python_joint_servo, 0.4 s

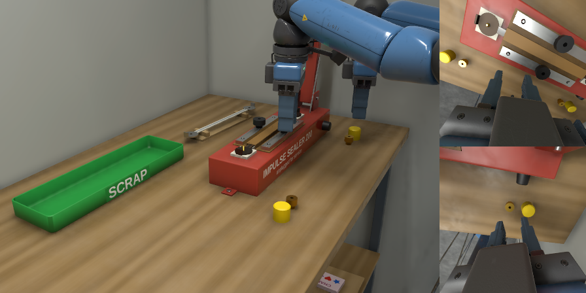R joints -15 -5 106 0 -101 -6, 394 -132 84, 0 0 -100, 36 -93 1, 30. L joints -17 9 97 0 -105 33, 469 99 117, 0 1 -100, 28 -96 -1, 37. Torso joints 801. Camera 122 881 428, 50 -77 -40, -84 -54 -1
right.servo_j([-0.265, -0.087, 1.858, -0.005, -1.768, -0.101])
right.gripper.move(0.030)
left.servo_j([-0.295, 0.150, 1.688, -0.007, -1.839, 0.579])
left.gripper.move(0.037)
torso.move(0.801)

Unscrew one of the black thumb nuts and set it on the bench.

right.servo_j([-0.259, -0.091, 1.870, -0.003, -1.780, 0.235])
left.servo_j([-0.378, 0.262, 1.529, -0.004, -1.790, -0.230])
